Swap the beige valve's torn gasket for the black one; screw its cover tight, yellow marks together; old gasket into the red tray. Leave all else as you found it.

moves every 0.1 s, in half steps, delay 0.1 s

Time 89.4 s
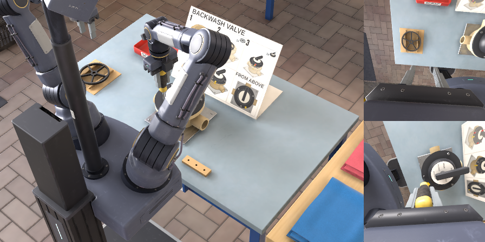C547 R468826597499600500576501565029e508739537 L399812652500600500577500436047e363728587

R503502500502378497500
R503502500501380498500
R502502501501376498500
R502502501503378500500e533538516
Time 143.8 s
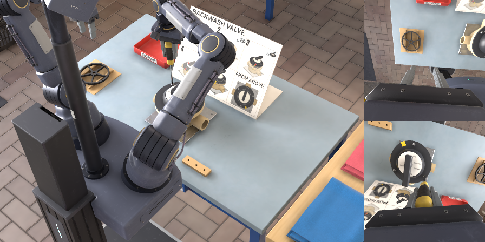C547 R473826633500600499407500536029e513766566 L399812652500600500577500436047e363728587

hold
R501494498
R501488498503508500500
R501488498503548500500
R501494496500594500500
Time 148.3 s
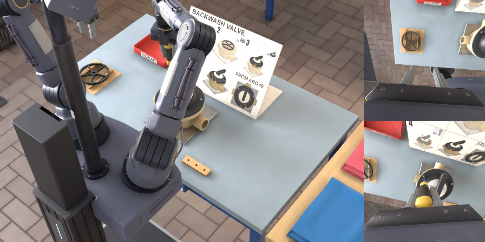C547 R473826632500600500598500478029e500749560 L399812652500600500577500436047e363728587

R504504498501378498500
R504504498501376498500e529528508
R504504501500376500500
R504504501500378500500
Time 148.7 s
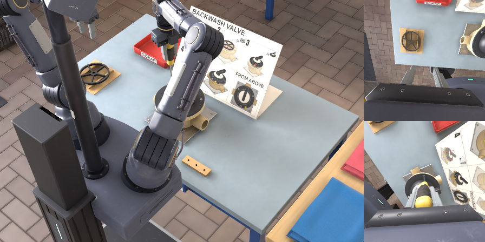C547 R473826632500600500585500552029e505754561 L399812652500600500577500436047e363728587

R503504500502374501500
R502504501503376500500
R502504501503376500500e522530511
R499504502500378500500
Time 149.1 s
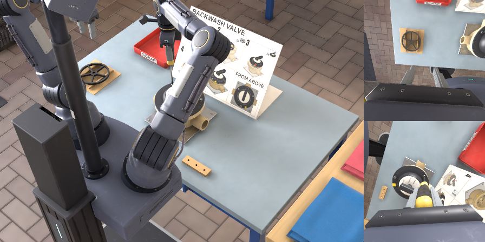C547 R474826632500600500512500599029e509759563 L399812652500600500577500436047e363728587

R499504502502376501500
R498504499502376501500
R498504499502384501500e517530507
R498504499502428501500
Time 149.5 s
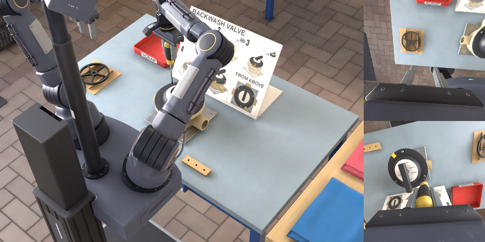C547 R473826633500600500422500563029e512764565 L399812652500600500577500436047e363728587

R501504498502472501500
hold
hold
R501496498
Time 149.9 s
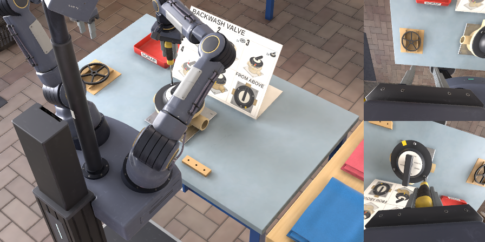C547 R473825633500600500407500535029e514766566 L399812652500600500577500436047e363728587

R501488498500508500500
R501486498500550500500
R501492496500594500500
R502496494501616498500e491478491
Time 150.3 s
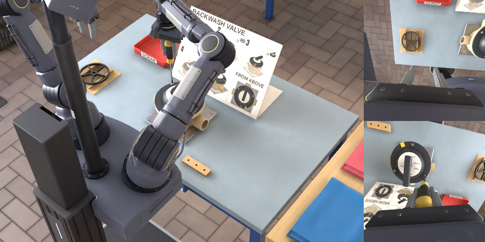C547 R474824633500600500413500549029e513765565 L399812652500600500577500436047e363728587

R502498494501622498500
R502498494500620500500
R501498496500620500500
R501498496500620500500
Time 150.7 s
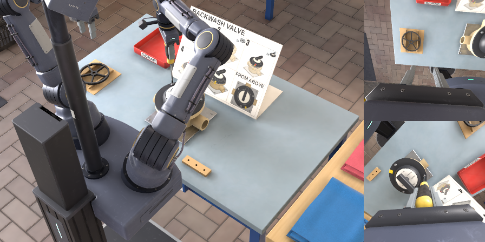C547 R474824633500600500471500596029e510760563 L399812652500600500577500436047e363728587

R501498496500620500500e486480492
R499498494500622500500
R499498494501622498500
R499496494501624498500
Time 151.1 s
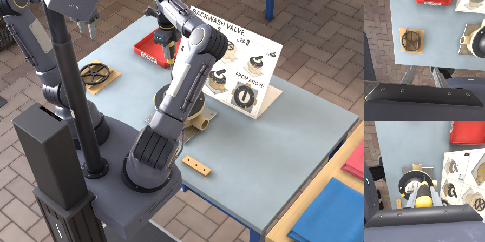C547 R474824632500600500564500577029e506755562 L399812652500600500577500436047e363728587

R498498496500624500500e479482495
R498498496500624500500
R498498496500620500500
R497498498502622501500
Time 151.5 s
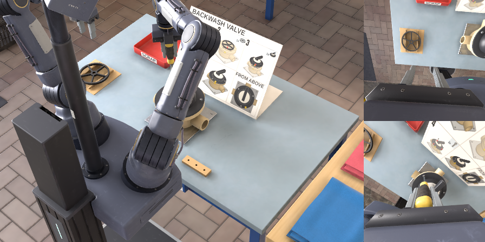C547 R473824632501600499600499497029e501750560 L399812652500600500577500436047e363728587

R497498498502624501500
R497498498500620500500e476488500
R498498499500620500500
R500498500500622500500
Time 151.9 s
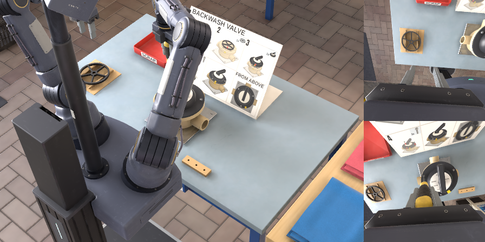C547 R473824632500600500568500427029e495746559 L399812652500600500577500436047e363728587

R500496500501620498500
R500496500501622498500
R500498500500616500500e476492500
R501498498500572500500
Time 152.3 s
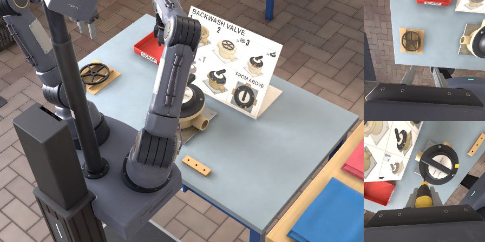C547 R473824632500600499487499401029e488743559 L399812652500600500577500436047e363728587

R500500497500528500500
hold
hold
R502500497
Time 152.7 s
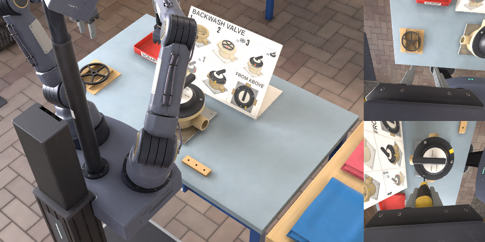C547 R472824633500600500446499416029e486742559 L399812652500600500577500436047e363728587

R502504497
R502508497
R501510496500492500500
R501506496500450500500
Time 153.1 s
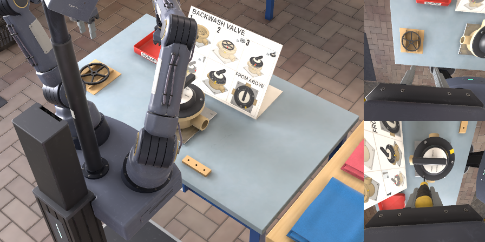C547 R473825633500600500446499416029e487743559 L399812652500600500577500436047e363728587

R499504494500404500500
R502504494500382500500
R502504494500376500500
R502504494500376500500e536520504
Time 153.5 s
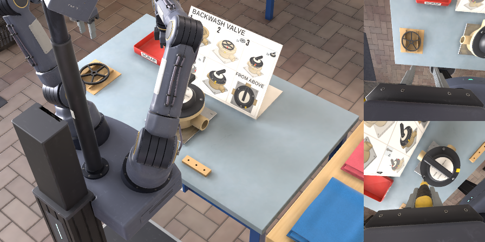C547 R473825632500600500511500401029e490744559 L399812652500600500577500436047e363728587

R504504495500378500500
R505504494500376500500
R504504495500376500500
R505504496501374498500
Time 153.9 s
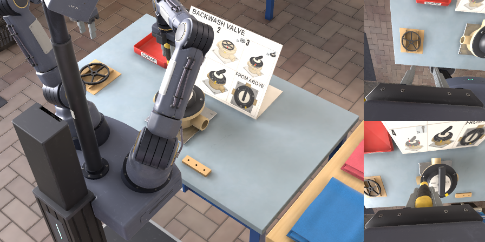C547 R473825632500600500584500446029e497747560 L399812652500600500577500436047e363728587

R505504496500376497500e531524508
R505504496501376498500
R506504499500376500500
R506504499500376500500
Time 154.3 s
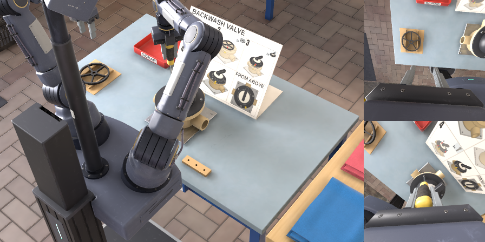C547 R474825632500600500595500532029e503752560 L399812652500600500577500436047e363728587

R503504500501376498500
R503504500501378498500e523528509
R502504501501376498500
R502502501500376500500
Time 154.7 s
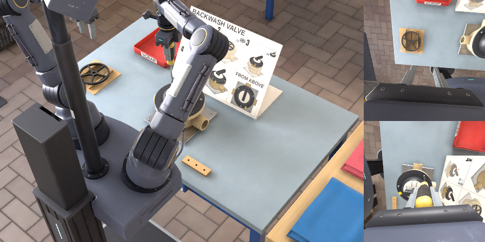C547 R474825632500600500545500589029e508756562 L399812652500600500577500436047e363728587

R502502501501378498500
R500502500503376500500e520530510
R500502500502378501500
R500502500502376501500
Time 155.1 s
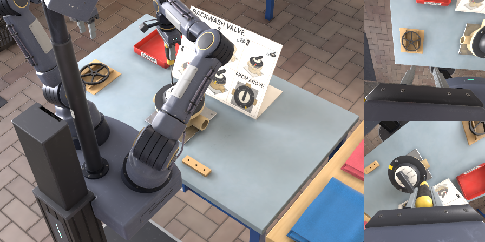C547 R474825633500600500448500585029e511762564 L399812652500600500577500436047e363728587

R498502499500386500500
R498502499501428498500
R500502497502472501500
R501502498502494501500
